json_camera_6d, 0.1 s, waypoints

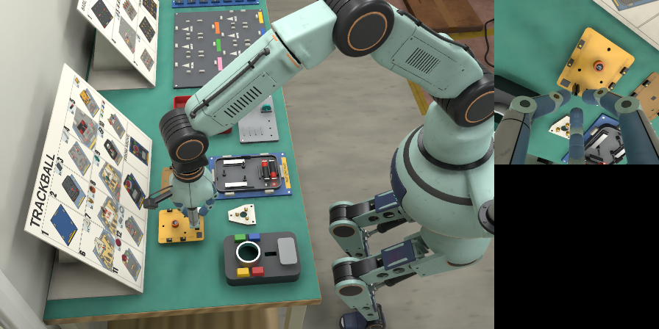R -111 107 1080, 0 63 78, -8 -77 63, 18, tips 0 -17 147, 14 8 146, -15 8 146. Base. Camera 972, 1 -63 -78
{"arm": {"position": [-0.111, 0.107, 1.080], "rotation": [-0.997, 0.066, -0.051, -0.083, -0.773, 0.629], "gripper": 0.018, "thumb": [0.000, -0.017, 0.147], "index": [0.014, 0.008, 0.146], "middle": [-0.015, 0.008, 0.146]}, "base": [0.000, 0.000, 0.000]}

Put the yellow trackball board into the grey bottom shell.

{"arm": {"position": [-0.112, 0.122, 1.098], "rotation": [-0.995, 0.076, -0.061, -0.098, -0.772, 0.628], "gripper": 0.019, "thumb": [0.000, -0.017, 0.146], "index": [0.014, 0.008, 0.146], "middle": [-0.015, 0.008, 0.146]}, "base": [0.000, 0.000, 0.000]}
